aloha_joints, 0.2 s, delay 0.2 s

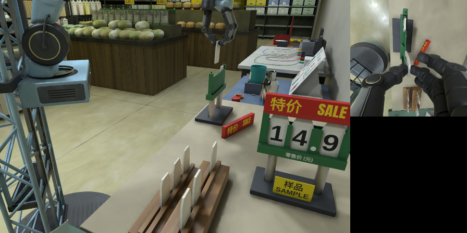R joints 0 16 -1 105 -5 55 43, 676 -31 341, 8 -8 -99, 75 -66 11, 0, tips 0 -12 175, 30 26 178, 0 11 177, -30 26 178. Torso joints 507. Camera 228 -975 466, 25 88 -40, 96 -28 0
[0.000, 0.275, -0.017, 1.835, -0.095, 0.954, 0.757, 0.00, 0.000, -0.012, 0.175, 0.030, 0.026, 0.178, 0.000, 0.011, 0.177, -0.030, 0.026, 0.178, 0.507]

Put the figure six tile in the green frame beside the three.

[-0.049, 0.346, -0.004, 1.796, -0.103, 0.919, 0.823, 0.00, 0.000, 0.002, 0.169, 0.030, 0.027, 0.178, 0.000, -0.006, 0.169, -0.030, 0.026, 0.178, 0.507]
